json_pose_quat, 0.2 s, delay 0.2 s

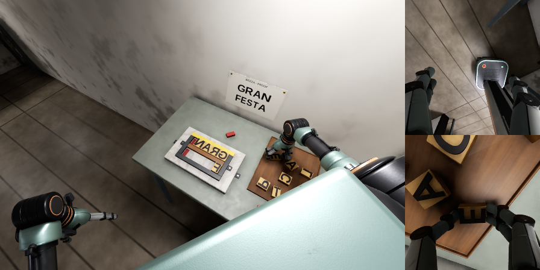R 362 -543 891, 0 0 -100, 39 92 0, 45, tips 0 -31 145, 12 31 146, -12 31 146. L 363 279 1001, 0 0 -100, 0 -100 0, 126, tips 0 75 145, 12 -74 147, -12 -74 147. Base. Camera 119 -31 1676, 53 -24 -81, -41 -91 0
{"right": {"position": [0.362, -0.543, 0.891], "rotation": [0.001, -0.201, -0.979, -0.002], "gripper": 0.045, "thumb": [0.000, -0.031, 0.145], "index": [0.012, 0.031, 0.146], "middle": [-0.012, 0.031, 0.146]}, "left": {"position": [0.363, 0.279, 1.001], "rotation": [0.001, -1.000, 0.000, 0.001], "gripper": 0.126, "thumb": [0.000, 0.075, 0.145], "index": [0.012, -0.074, 0.147], "middle": [-0.012, -0.074, 0.147]}, "base": [0.000, 0.000, 0.000]}

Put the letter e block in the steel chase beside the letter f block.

{"right": {"position": [0.362, -0.541, 0.919], "rotation": [0.001, -0.206, -0.979, -0.001], "gripper": 0.031, "thumb": [0.000, -0.017, 0.142], "index": [0.012, 0.020, 0.144], "middle": [-0.012, 0.020, 0.144]}}
